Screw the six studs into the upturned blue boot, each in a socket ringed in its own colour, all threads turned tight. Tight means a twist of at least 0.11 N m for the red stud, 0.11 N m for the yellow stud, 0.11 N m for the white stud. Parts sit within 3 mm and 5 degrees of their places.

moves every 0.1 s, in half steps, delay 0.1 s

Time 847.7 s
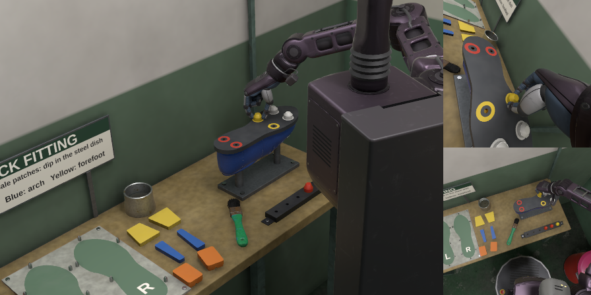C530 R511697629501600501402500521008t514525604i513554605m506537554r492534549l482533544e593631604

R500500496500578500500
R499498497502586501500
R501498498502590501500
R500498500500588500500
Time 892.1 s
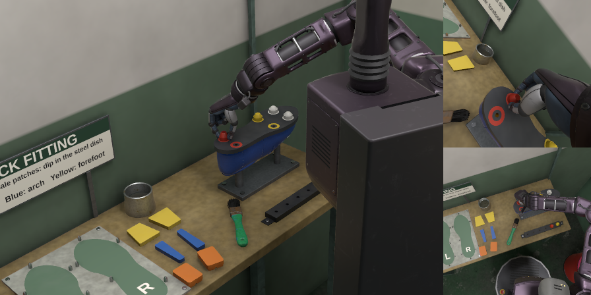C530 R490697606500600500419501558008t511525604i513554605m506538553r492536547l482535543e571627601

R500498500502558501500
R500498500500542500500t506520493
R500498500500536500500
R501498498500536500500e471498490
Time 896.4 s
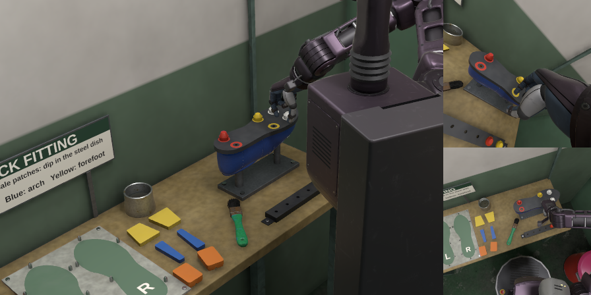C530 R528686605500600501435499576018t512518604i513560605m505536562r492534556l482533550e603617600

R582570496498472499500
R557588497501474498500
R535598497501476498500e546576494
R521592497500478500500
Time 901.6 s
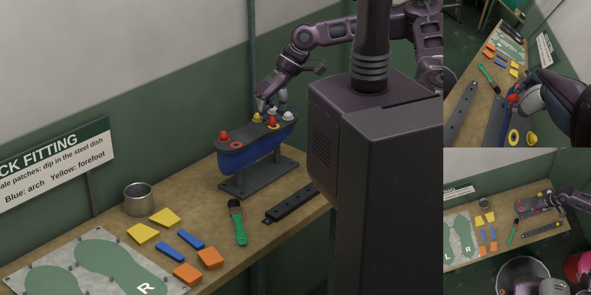C530 R514685600501600500414500450009t513524604i513554605m505538553r491535548l482534544e593631604

R423502489501466503500e409520500
R438504490501472503500
R459508493502480501500
R474510494500488500500
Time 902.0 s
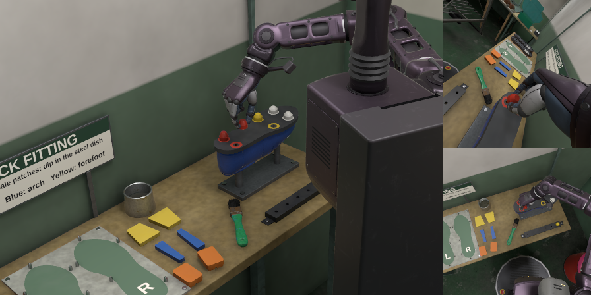C530 R500685599500600500426500433009t513524604i513554605m505538553r491535548l482534544e580634604

R487508496
R496504496502498501500
hold
hold
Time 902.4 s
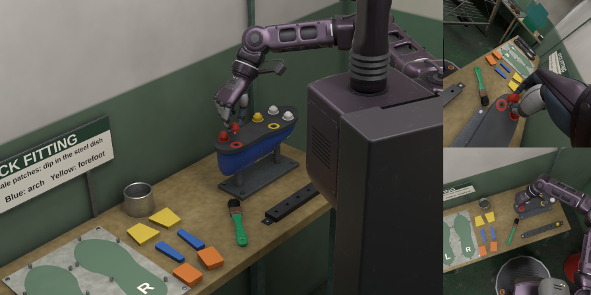C530 R497687598500600500430500428009t513524604i513554605m505538553r491535548l482534544e575636603

hold
R500506500500484500500
R501514498500468500500
R499520497500460500500
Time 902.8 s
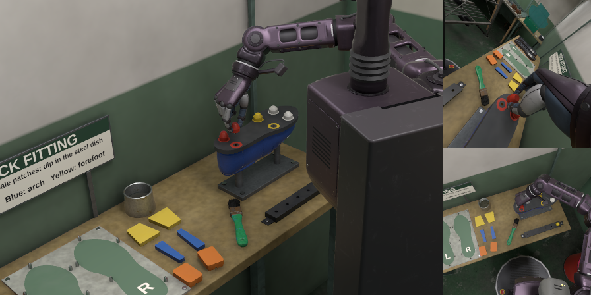C530 R497688598499600500435500424009t513524604i513554605m505538553r491535548l482534544e573638603

R499524497501460498500
R499524497501464498500e461512489
R500520496500470500500e469502491
R499514497500484500500e480496495
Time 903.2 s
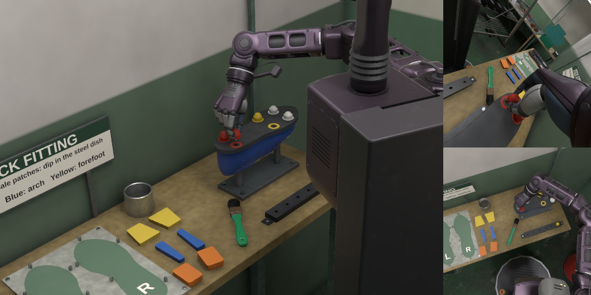C530 R497692598500600500455500411009t513524604i513554605m505538553r491535548l482534544e567641601

R499510497e490496497
R501506498
R499506497
R499506497
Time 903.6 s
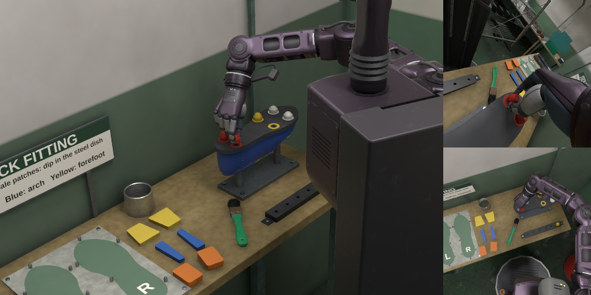C530 R497695598500600500462500408009t513524604i513554605m505538553r491535548l482534544e565640600

R499504497
R499504497
R499504497
R499504497
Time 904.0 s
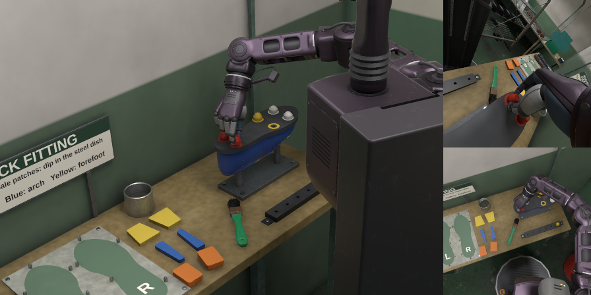C530 R497696598500600500461500408009t513524604i513554605m505538553r491535548l482534544e565641600

hold
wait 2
R499502497500498500500i502489497r500501499l500501499e503510499
Rt502512496e500520500
R499502497500502500500r500501499e506524501
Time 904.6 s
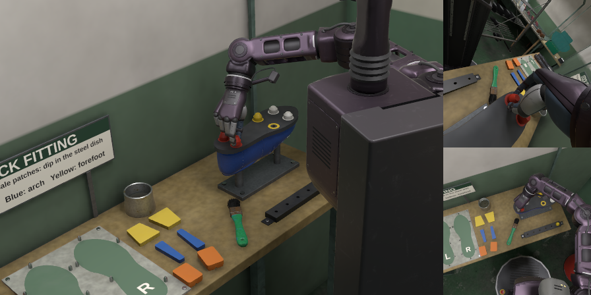C530 R497696598500600500462500408009t513524604i513554605m505538553r491535547l482534543e565642600

R499502497501514498500t501512497i501489497e519524503
R501502498501530498500i501490497
R500502500500558500500
R500502500500582500500
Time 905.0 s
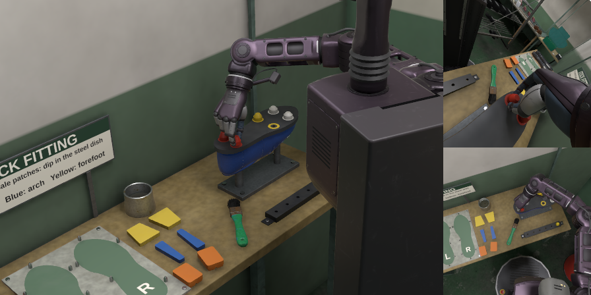C530 R497696598500600500454500411009t513524604i513554605m505538553r491536547l482535543e568646601

R500502500502598501500e574464517
R498502499502600501500
R498502499500594500500
R498502499499586502500
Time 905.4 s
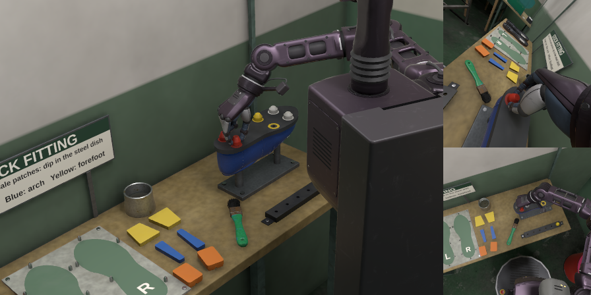C530 R497696599501600501411501454008t513525604i513555605m505538553r491536547l482535543e581639604

R498502499499578502500
R501502498500576500500
R499504497498582499500e494492499
R499504497500594500500t501510497
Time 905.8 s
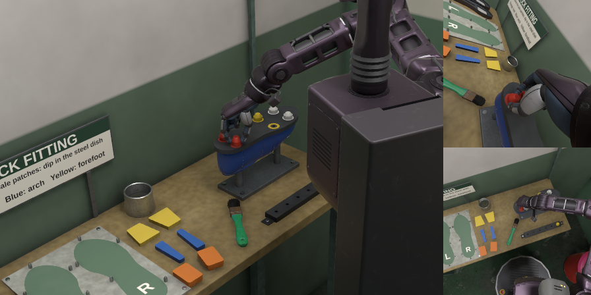C530 R497696598501600500400501508008t513525604i513555605m505538553r491536547l482535543e582626603

R500502500501602503500
R498502499502608501500e447516494
R498502499502612501500e419498482
R498502499501616498500e397458465
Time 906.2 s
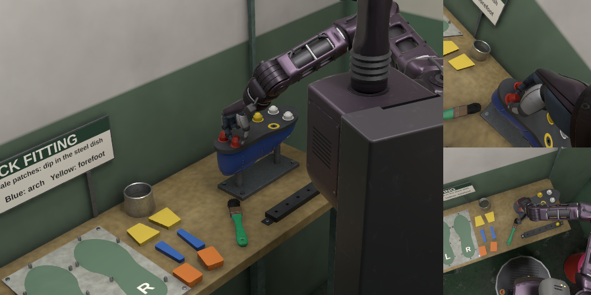C530 R497696598500600499433501574008t512525604i513555605m505538553r491536547l482535543e572630602

R498502499501616498500e383436447
R498502499501616498500e386442437
R501500498503610499500e398452432
R501502498501602498500t502508498i501492498e410462429
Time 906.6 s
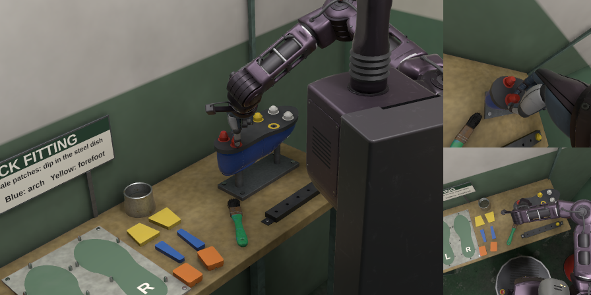C530 R497696598500600499496501600009t512524604i513554605m505538553r491536547l482535543e556621594

R501500498501578498500t501503499i501497499e431476441
R499500497501548498500t500499500i500501500e459490462
R501502498500510500500t500497500i500503500
R500502500500478500500t500497500e513500511
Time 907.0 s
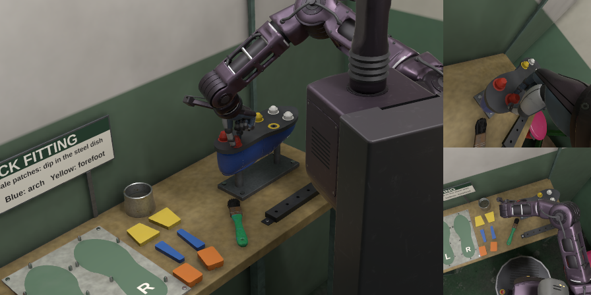C530 R497696598500600500549500587010t512524604i513555605m505538553r491536547l482535543e542615583

R501502498500444500500i500502500e541510538
R501500498500416500500t500498500m500499502r500500501l500500501e569524559
R501498498500396500500i500502500m500499506r500498505l500498504e583522561
R500498500500390500500m500499507r500499504l500499503
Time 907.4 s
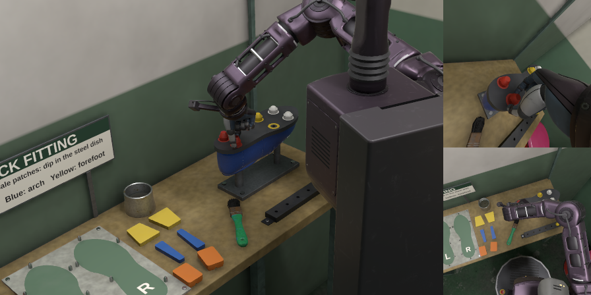C530 R497697598500600500518500598014t512521604i513558605m505537553r491536547l482535543e549617589

R501500498500386500500t501499501r500498504l501498503e595514547
R500500496500386500500t501499501m500500502r500500504l501499503e604532547
R501500498499388502500m500500502r500500504l501500503
R500498500499394502500
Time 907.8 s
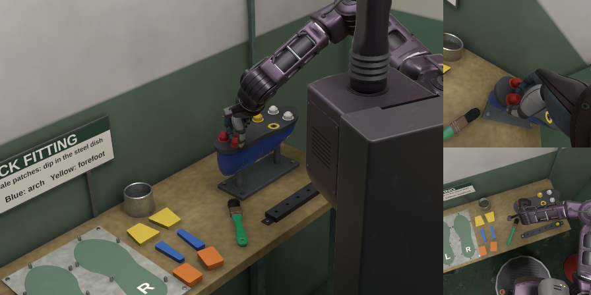C530 R497696598501600500436500577016t512519605i513560605m505536560r492534553l482532548e572622600

R501500498500400500500m500500502l500500501e543478503
R499500497498410499500l500500501
R498498499500424500500
R495496502501438503500e503496499
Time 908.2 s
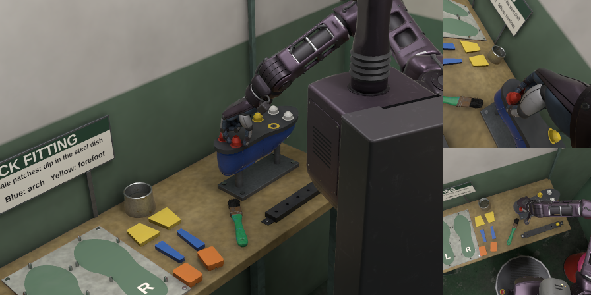C530 R498697598501600500404501527016t512519605i513560605m505536562r492534555l482533549e577618600

R495498502501444503500
R498500499500438500500
R501500498500428500500
R502500496500412500500
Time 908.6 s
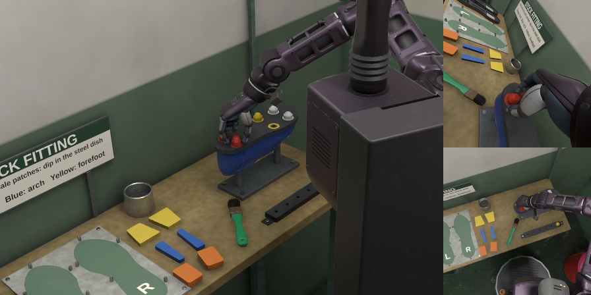C530 R497696599500600500401500486016t512519605i513560605m505536562r492534555l482533550e580625602

R500500496500402500500e470578501
R498500495500398500500
R497498496500404500500
R497500496500436500500
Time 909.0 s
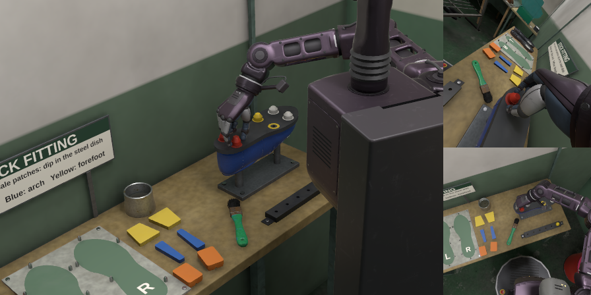C530 R497696599500600500429500430016t512519605i513560605m505536562r492534555l482533550e575641603

R499500497500470500500e478520491
R502500496503492499500t500506500i500497501e495522497
R503500499503486499500i500492501
R501498498500478500500t500506500i500496500
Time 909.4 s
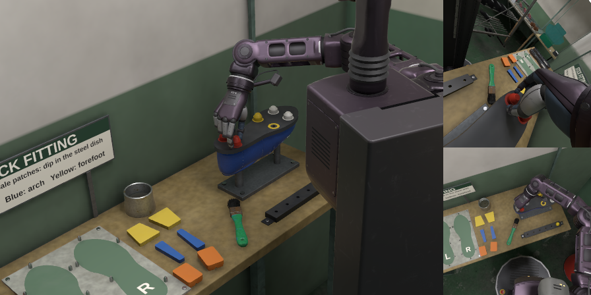C530 R497696598500600500453500412013t513522605i513559606m505536562r492534555l482533550e568647601

R497500496500492500500t500502499i500498499
R497500496500518500500t500505498i501494498
R501500498501554498500t500511497i501490498m500500498r500500498l500500498e548486515
R501498498501580498500t500513496i501488497m500500497l501500498
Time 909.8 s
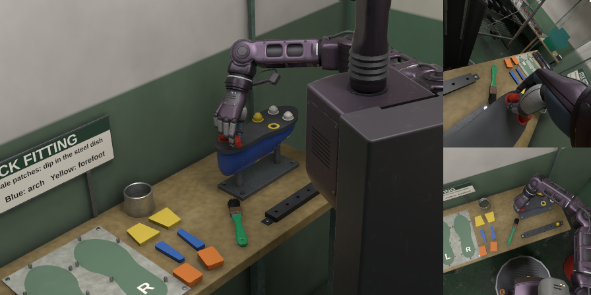C530 R497696599500600500455500411009t513524605i513555605m505536562r492534555l482533550e568647601

R501498498502596501500t501513497r500500498
R498500499502600501500m500500497r500500498l501500498e565454512
R498498499499594502500t502512497r500500498
R498498499499586502500i502488496m500500497r500500498l500500498
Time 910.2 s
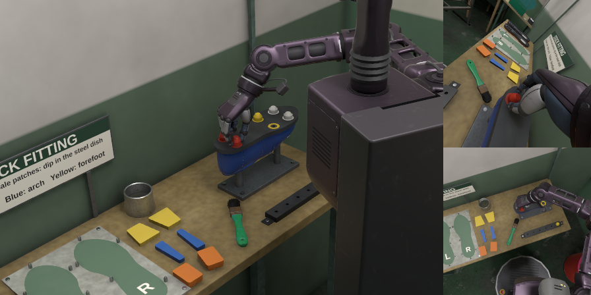C530 R497697599501600501412501452008t512525604i512555605m505536559r492534553l483533547e581641604

R499500497499578502500
R499500497500576500500m500500497r500500498l500500498e485436490
R499500497498580499500
R499500497500586500500
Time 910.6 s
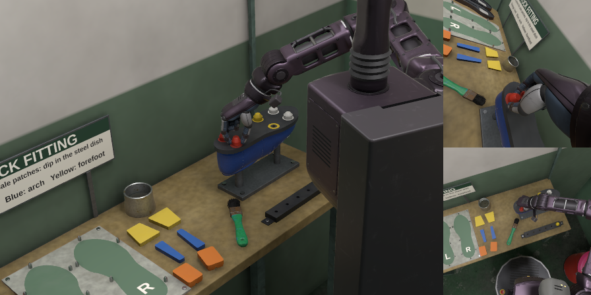C530 R497697598501600500401501512008t513525604i513555605m506536555r492534550l482533545e581626603

R498498499499596502500m500501499r500501498l500501499e470516498
R498498499501602503500
R496498498502608501500e427506486
R497498496500614500500e401472469
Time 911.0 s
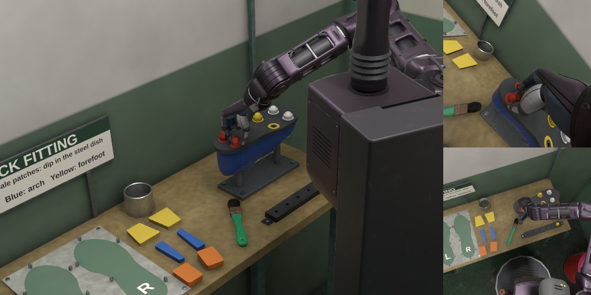C530 R497697598500600500429500571008t513525605i513555605m506537553r492535548l482534544e573629602

R496498498500616500500e387434449
R498498499501616498500m500501499r500501499l500501499e389444441
R498498499501612498500e398458436
R500498500500606500500t502511497i502490498e408464432
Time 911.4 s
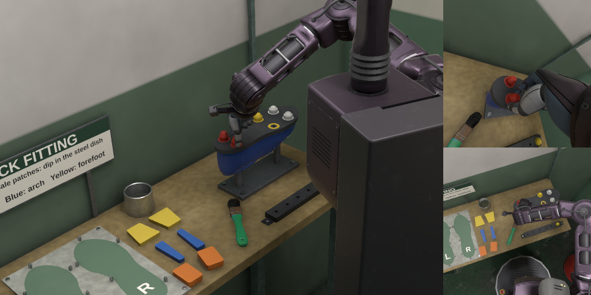C530 R497697598500600500491500600008t512525605i513554605m506538553r492535548l482534543e557621594

R500498500502586501500t501505499i501496499e426468437
R498498499500560500500t500499500i500501500m500499501r500499501l500499501e451484455
R498498499500532500500t500498500i499503500
Rt501496500i500504500
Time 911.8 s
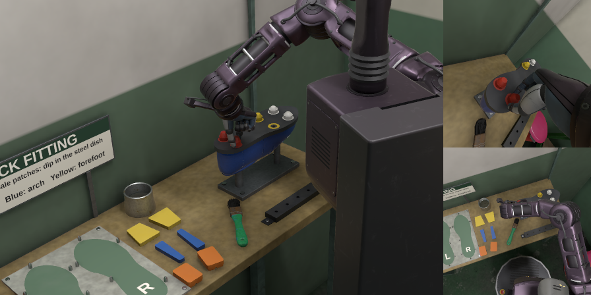C530 R497696598500600500550500586011t511523605i513556605m506538553r492535548l482534543e541615582

Rt501497500i500504500
Ri500501500
Rt500498500m500500503r500500502l501499502
Ri499500500m500500505l501498502
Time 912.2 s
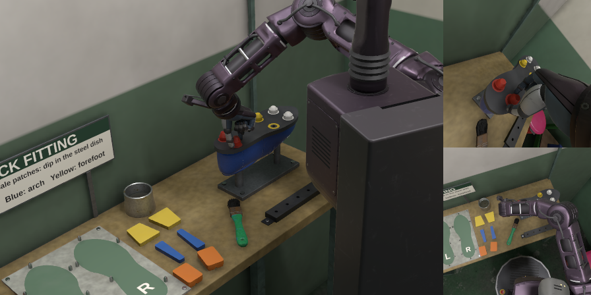C530 R497696599500600500552500585015t512520605i513559605m506537553r492535548l481534544e541616582

Ri500501500m500500505r500499505l500499504
R502500496m500500505l500500503
R504500497m500500502r500500504
Rt501500500m500500502r500500502l501500501
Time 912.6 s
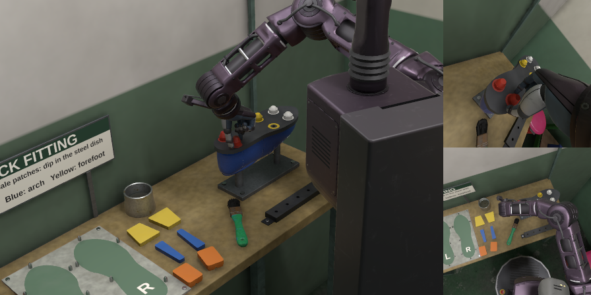C530 R497696598500600500552500585017t512519605i513560605m506537560r492534553l482533548e541615582

Rm500500502l500500501
Rr500500501l500500502
R499500497
R499500497500498500500
R499500497500484500500
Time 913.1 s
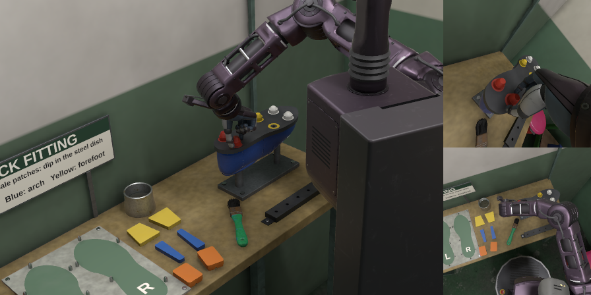C530 R497697598500600500552500585017t513519605i513560605m506537562r492534555l482533550e541615582

R501500498500464500500e524500519
R501500498500436500500e550512543
R501500498498412499500e576526562
R502500501500396500500
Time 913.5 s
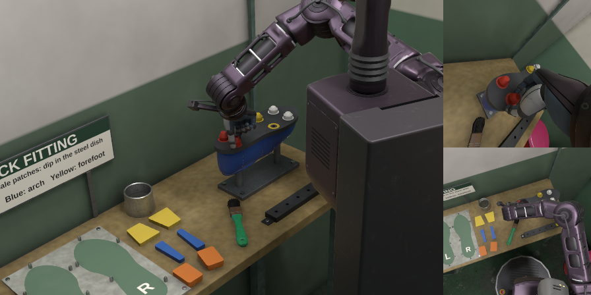C530 R497697598500600500523500597017t513519605i513560605m506537562r492534555l482533550e546616586

R502500501500390500500
R500500496500386500500e599520549
R500500496500386500500e605542550
R500500500499388502500
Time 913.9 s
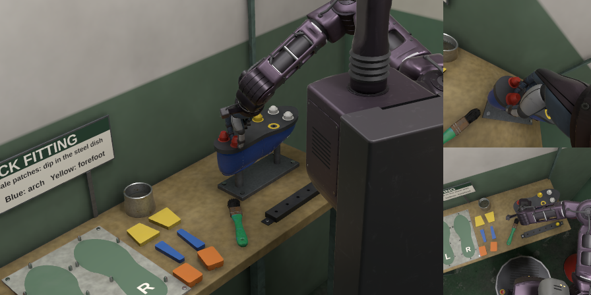C530 R497697598501600500449501586017t513519605i513560605m506537562r492534555l482533550e563619597

R500500500499396502500e566498515
R499500497500402500500
R500502496498410499500
R498500499500426500500
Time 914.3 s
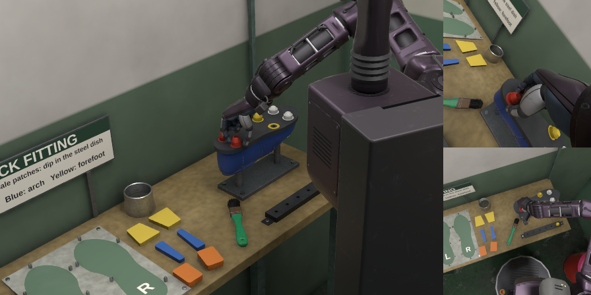C530 R498697598501600500405501532017t513519605i513560605m506537562r492534555l482533550e577620601

R496500503499442502500
R496500500502448501500
R496500498500438500500
R501500498500426500500
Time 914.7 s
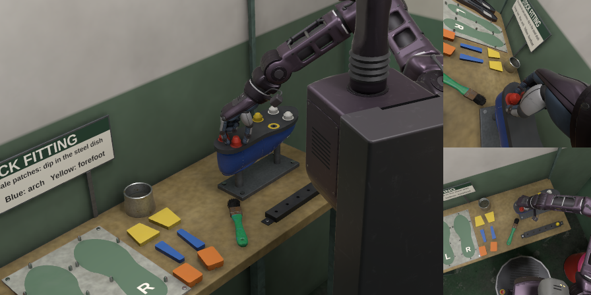C530 R497697598500600501400500491017t513519605i513560605m506537562r492534555l482533550e578619601

R501500498500412500500
R499500497500402500500e466576501
R498500495500398500500
R498500495500404500500
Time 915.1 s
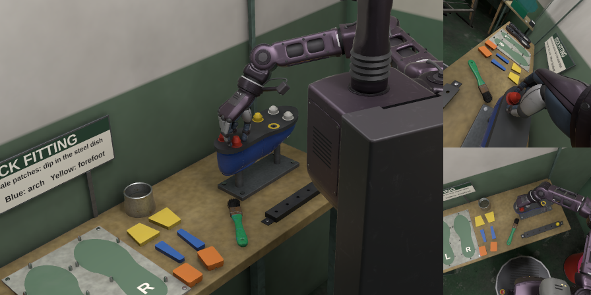C530 R498697599500600500429500429017t513519605i513560605m506537562r492534555l482533550e575641603

R500500496500436500500
Re477520493
R501500498502492501500t500506500i500495500e492522498
R501500498502486501500e487520496
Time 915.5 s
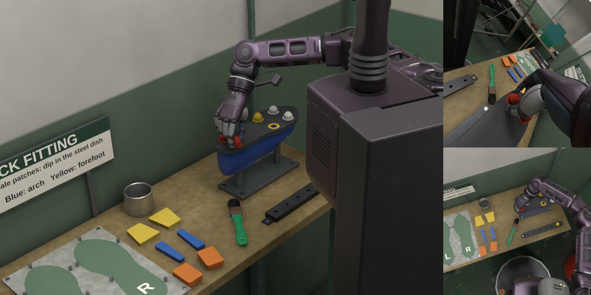C530 R497697598500600499452499412016t513519605i513560605m506537562r492534555l482533550e569645601

R499498497503478499500t500506500i500495500
R497500496501494498500t499503500i500496500
R497500496500522500500t500504499i501495499
R501500498500558500500t500509497i501492497m500500498r500500498l500500498e555490516
